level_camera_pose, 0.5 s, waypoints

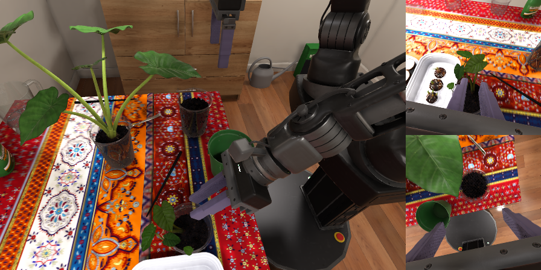R 56 295 548, 0 100 0, -13 0 99, 110. L 12 429 186, -64 76 -13, -9 9 99, 24. Camera 1360, 4 76 65, 100 -5 0
R514574387500600500487500599110 L503607296436576487491509599024

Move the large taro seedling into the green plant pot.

L499615298425565486490510599024
